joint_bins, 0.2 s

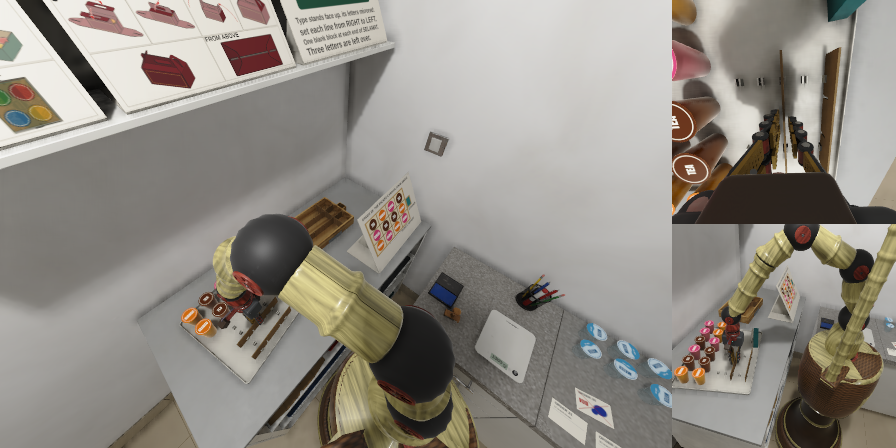R joints -43 18 38 94 0 29 93, 414 360 870, 0 0 -100, -76 -65 0, 14. Torso joints 259. Base. Camera 50 172 1747, 62 -21 -75, -32 -95 0

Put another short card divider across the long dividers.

128 128 128 128 128 128 128 0 128 128 128 128
